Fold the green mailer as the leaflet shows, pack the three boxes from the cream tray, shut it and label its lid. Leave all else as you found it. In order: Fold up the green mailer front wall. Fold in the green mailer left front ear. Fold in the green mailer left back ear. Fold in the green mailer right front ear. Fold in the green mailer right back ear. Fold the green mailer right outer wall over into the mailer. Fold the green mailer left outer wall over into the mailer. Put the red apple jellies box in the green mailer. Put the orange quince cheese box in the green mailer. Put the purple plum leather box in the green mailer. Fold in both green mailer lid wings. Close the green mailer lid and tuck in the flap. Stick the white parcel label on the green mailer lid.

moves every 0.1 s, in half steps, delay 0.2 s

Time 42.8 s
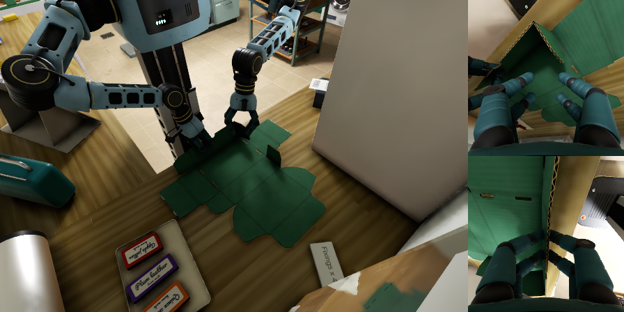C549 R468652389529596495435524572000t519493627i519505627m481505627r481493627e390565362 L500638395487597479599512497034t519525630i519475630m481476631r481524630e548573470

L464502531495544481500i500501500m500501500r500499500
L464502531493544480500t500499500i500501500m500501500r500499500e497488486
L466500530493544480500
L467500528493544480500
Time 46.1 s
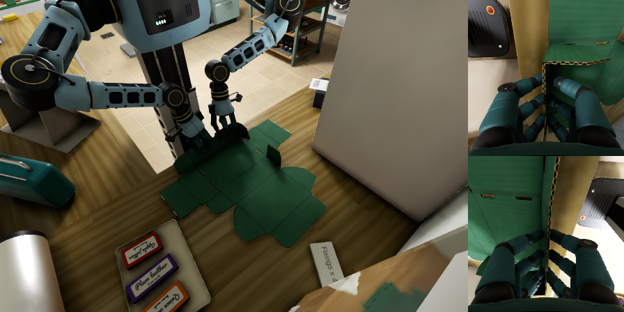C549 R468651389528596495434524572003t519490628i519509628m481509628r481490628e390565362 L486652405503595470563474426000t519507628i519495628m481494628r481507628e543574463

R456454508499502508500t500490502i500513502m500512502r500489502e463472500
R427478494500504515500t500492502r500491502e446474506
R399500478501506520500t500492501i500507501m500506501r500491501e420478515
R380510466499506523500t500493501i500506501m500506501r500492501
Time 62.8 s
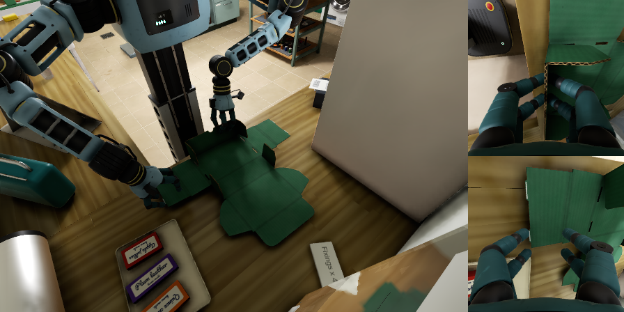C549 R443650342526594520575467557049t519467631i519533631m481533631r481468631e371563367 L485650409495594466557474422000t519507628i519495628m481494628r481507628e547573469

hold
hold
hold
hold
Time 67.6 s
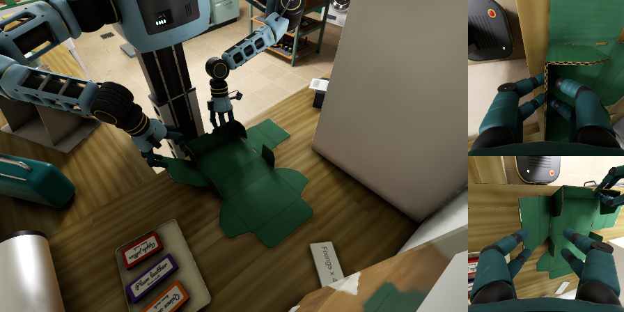C549 R451623359526594520575467557049t519467631i519533631m481533631r481467631e365555369 L484652409500595469556474421000t519508628i519495628m481495628r481507628e545574465

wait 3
R500500500
hold
hold
R517502490492502499500t500503500i500496500m500495500r500505500e516494492 L502504501
R534502479484502498500t500510498i500484497m500484497r500516497 L502502501
R550502473477504497500t500505500i500495500m500496500r500505500 L501498503
R554502472476504497500t500510499i500486497m500486497r500514497 L501496503
R556502473474504496500t500501501i500501501m500501501r500499501 L501494503
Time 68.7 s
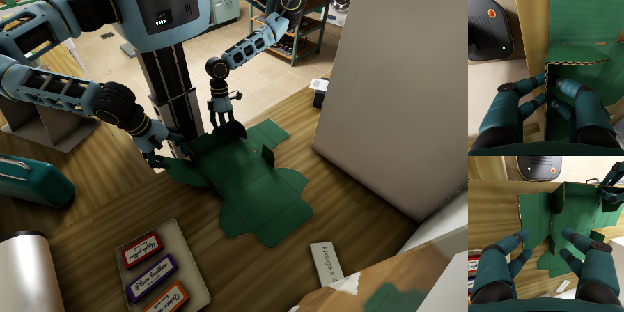C549 R452624357526595517575469558041t519471630i519528631m481528631r481472631e366554368 L484651409500595469556474421000t519508628i519495628m481495628r481507628e545574465

R554500474474504496500t500507499i500489498m500489498r500511498 L500492504t499482490i501532474m501531476r501467474
R552502474474506496500t500501501i500502502m500502502r500498502 Lt499487494i501526481m501524483r501473482
R552502474474506496500t500507499i500491498m500491498r500509498 L498494506501500498500t500492497i501517489m501516491r501482490
R552504474474506496500t500501501i500502501m500502501r500498501 Lt500497499i500506497m500506497r500494497
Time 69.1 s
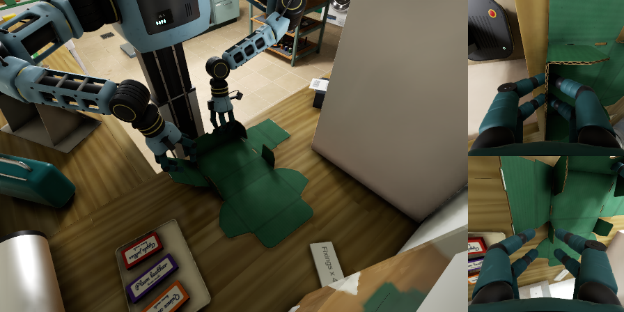C549 R461624351528596503576476560027t519477630i519520630m481520630r481480630e373555365 L485651409500595469556475421000t519508628i519495628m481495628r481507628e545573465

R553506476474504496500t500506498i500491497m500490497r500510497 L498496504t501500500i500499500m500499500r500501500
R551510475474504496500t500501501i500501502m500501502r500499502 L500496504t500503500i500497500m500498500r500503500
R551514475474504494500t500506498i500491497m500491497r500509497e548502489 L500492506t500500499i500501499m500501499r500500499
R549524475472506495500t500501502i500500502m500501502r500499502e551508491 L496478509t500501499i500499499m500499499r500501499
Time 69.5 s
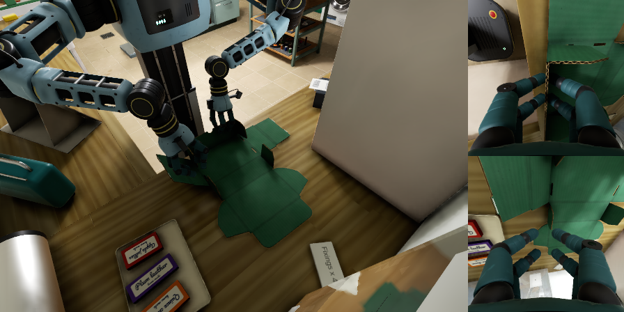C549 R470625346529595489578483561018t519482630i519516630m481516630r481484630e380555363 L484650409501595469556474421000t519509629i519494628m481493628r481508629e545573465

R549534475472506495500t500504499i500494498m500494498r500506498 L492462514t500505500i500494500m500494500r500505500
R549544475472506495500t500512495i500482492m500481492r500518492 L486440518t500515502i500484502m500484502r500514502e508472497
R547548474472506495500t500503501i500499502m500498502r500502502 L486430518504496502500t500513502i500485503m500485503e507468494
R542548476472506495500i500502503m500502503r500498503 L493442501512486503500r500510502e499470482
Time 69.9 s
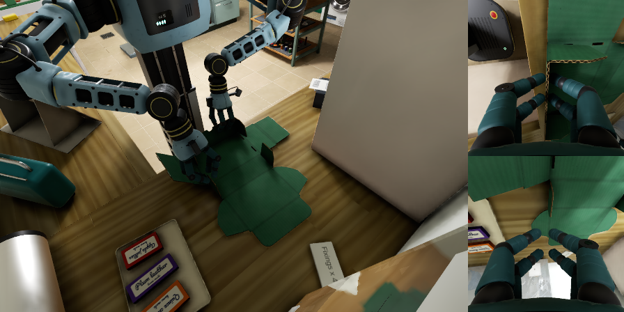C549 R477628342531592476579489561010t519486630i519512629m481512630r481488630e387557361 L484648410501595470556474421003t519511628i519492628m481491628r481510628e546572465

R538542481473506493500t500499503i500503504m500501503r500499503 L502462479520474504500t500503501
R527532487478504495500t500504501i500498502m500497501r500503501 L510480459526466506500i500497501r500503501
R516518493484504496500t500505500m500496500r500504500 L513488447529462508500
Rt500504499i500496499m500496499r500504499 L513490441531462508500
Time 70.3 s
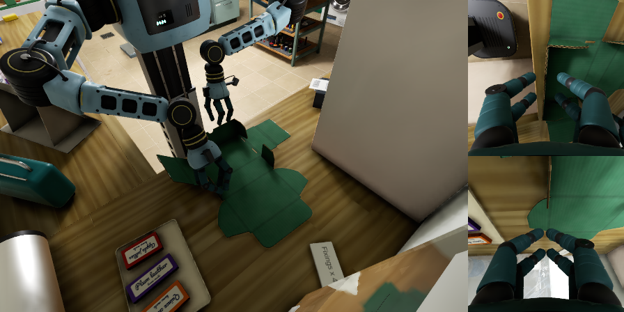C549 R485635337532586461581497559002t519489631i519508630m481508631r481492630e396561361 L483639411501596472559477423031t519524630i519477630m481477631r481523630e546568463

R499504502t500511494i500483491m500482491r500517491 L515494441529460508500
R498510504t500515492i500478487m500477487r500522487 L515504448526458506500
R498520504t500507496i500488494m500487494r500512494e505518504 L516518455517456505500
R499540502t500502499i500496498m500495498r500505498e505534509 L516542461510454502500
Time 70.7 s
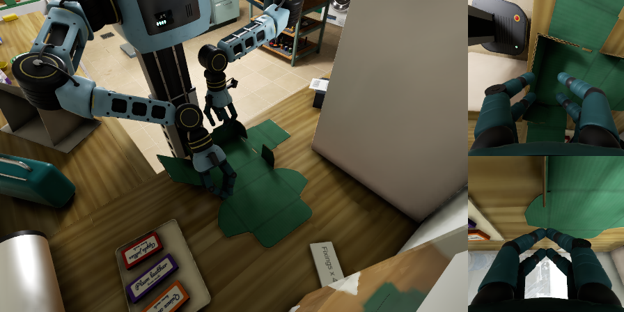C549 R488639335533582454582500558000t519493631i519506631m481506631r481493631e399564361 L485637403501599489575492434033t519525631i519476631m481476631r481525631e540568456

R499554502t500501499m500496498r500504498e511542511 L517564464504452502500
R500556504i500496498e510542513 L516580470500452500500
R500544504i500496498e509534510 L515586474498452499500
R498526504 L511578483498462499500
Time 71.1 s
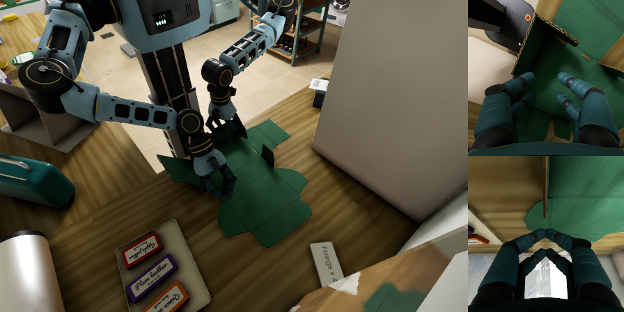C549 R487643335533582453582500558000t519494630i519506631m481506631r481494631e399568362 L487640395500600500589500455033t519525631i519475631m481476631r481525631e535571452

Rm500496498 L507568492498472499500
Rt500502499r500504498 L503554497
L502544501
L499528502
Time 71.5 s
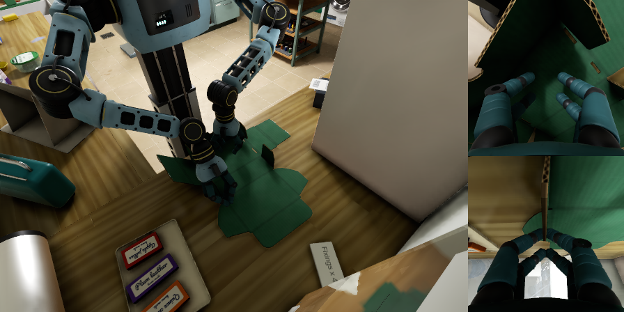C549 R488650335533582453582500558000t519493630i519506631m481506631r481493631e400572363 L489655390500600501598501480033t519525631i519475631m481476631r481525631e530577451

Ri500497498
Rm500496498
L501516503
Lm500498500
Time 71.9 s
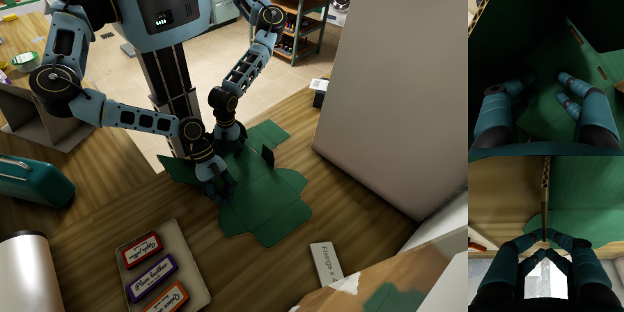C549 R487650336533582453582500558000t519493630i519506631m481506631r481493631e400572363 L489659390500600500598500483033t519525631i519476631m481476631r481525631e528579451

Li500498500m500498501
hold
Li500498501m500498501
Lr500501501
hold
Lm500497502
Rm500497498r500503498
R494498509
R485494522e477512504 Lt500500501
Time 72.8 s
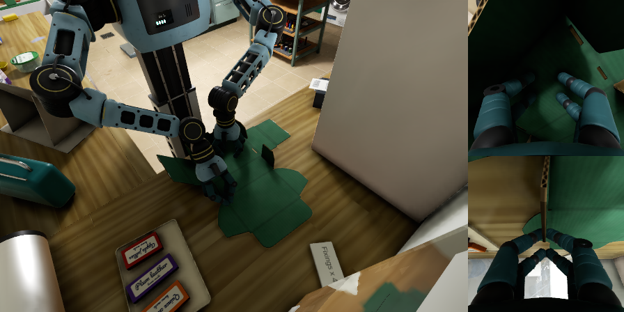C549 R487650335533582453582500558000t519493630i519506630m481506631r481493631e400572363 L489659390500600500598500483034t519525631i519475631m481476631r481525631e528579451

R476484531e466510504 Li500498501
R475470535 Lr500502501
R479460537 Li500498501m500497501
R478460543t500512494i500481489m500480489r500519489
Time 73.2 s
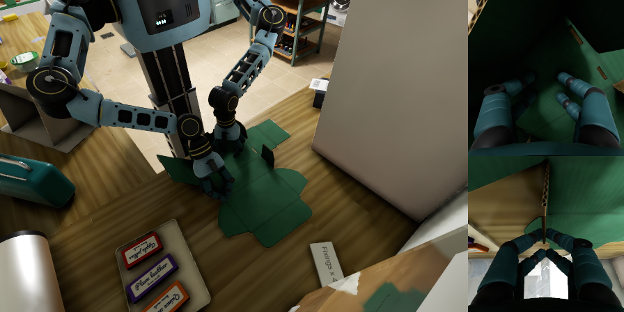C549 R485648339533582453582500558000t519493630i519506630m481506630r481493630e397573364 L490659390500600500598500482033t519525631i519475631m481476631r481524631e528579451

R476464549t500523485i500467475m500466474r500534475 Lm500496501
R473468551t500529480i500460465m500460465r500540466
R469478556i500463467 Lt500501501r500503501
R468488558e471512508 Li500498501
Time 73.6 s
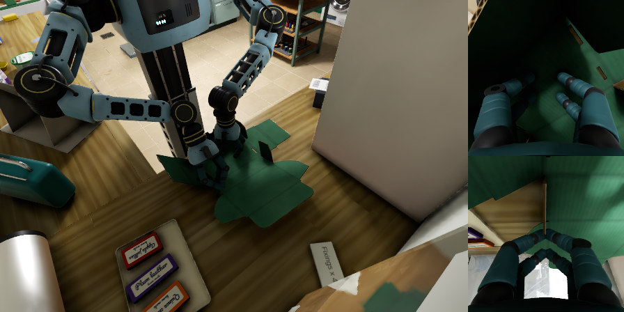C549 R482642345533581453582500558000t518496629i519503629m481504630r481495629e392572364 L490659390500600500598500482033t519524631i519475631m481475631r481524631e528579451

R466496557e468528515
R468504558i500463467e466538519
R467512556i500462467e467542523 Lt499502500r500503501
R467520554m500460466r500539467e469542524 Li500497501r500504501
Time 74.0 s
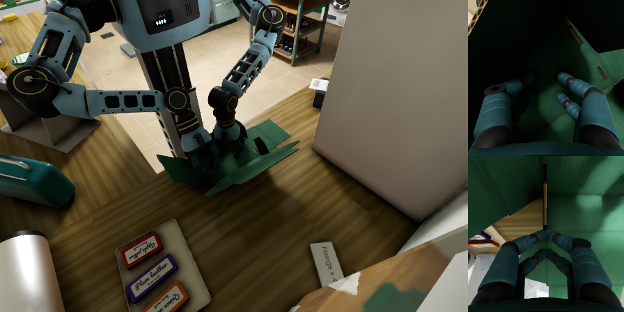C549 R477639354533582453582500558000t517496629i519504629m481505630r481495629e387573364 L490659390500600500598500482033t519525631i519475631m481475631r481524631e528579451

R472522543t502525484i500463469m500462469r500538470e474536522
R481518527t501522487i500466474m500465474r500534475e483524515 Lm500495501
Rt501519490i500470479m500470479r500530480
Rt501515493i500475485m500474485r500525485
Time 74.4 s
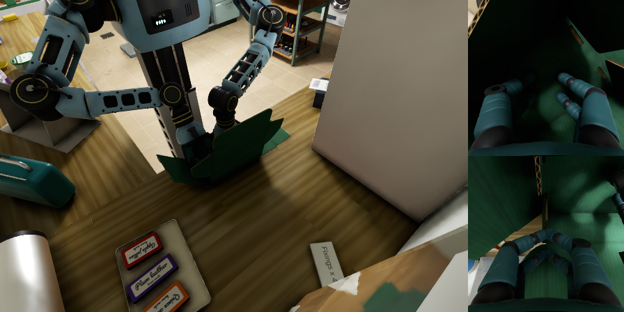C549 R472640361533582453582500558000t517496629i519504630m481504630r481495630e382579368 L489659390500600500598500482034t518525631i519476631m481476631r481525631e528579451

Rt501512495i500480489m500480489r500520489 Lt500501501
Rt501508497i500486493m500485493r500514493 Lm500494502
Ri500485493r500515493 L501512503500498500500t500502500i500494501m500493501r500505500
Rt501509496i500484492m500483491r500516492 L502484505500486500500m500492501r500505500
Rt501510496i500482491m500482491r500518491 L505454509500472500500t501503500i500493501m500491501r500506500
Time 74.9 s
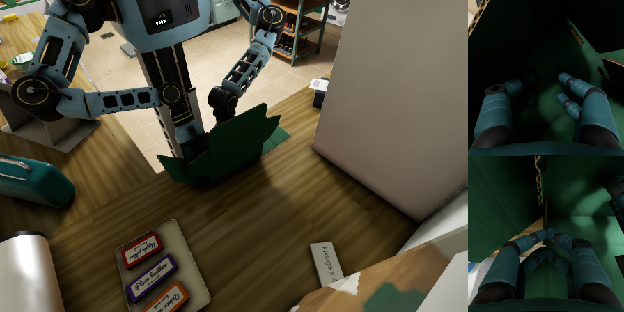C549 R471641363533582453582500558000t518495630i519505631m481505631r481495630e381580369 L489659390500600500598500482034t518525631i519476631m481476631r481525631e528579451

Rt501511495i500481489m500481489r500519490 L507426509500460500500i500493501m500492501r500503500
Rt501507497i500485493m500485493r500514493 L511414511500454500500t500501500i500499500m500500499r500500501
Rt501503499i500491496m500491496r500508496 L518422514500454500500i500502499m500503499r500498500
L528434516500454500500t500501500i500502499r500499500
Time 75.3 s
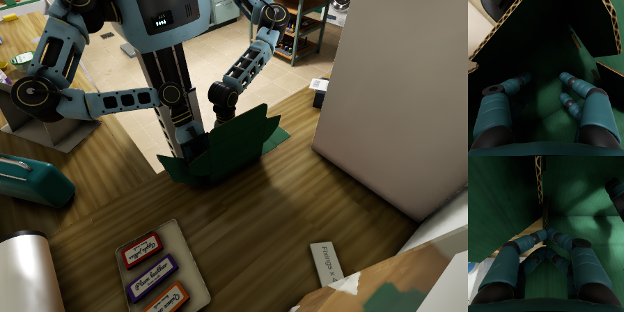C549 R471641363533582453582500558000t518496629i519506631m481505631r481495631e381580369 L490655390500600500600500491041t519527631i519471632m481469632r481529631e531578452

Rt501505499i500490495m500490495r500510496 L534444518500454500500
Rt501506498i500488494m500488494r500511495 L539454520502454501500
Ri500487494m500487494r500513494 L549470528502454501500
Rt501507497i500485493m500486493r500514493 L559484535502454501500
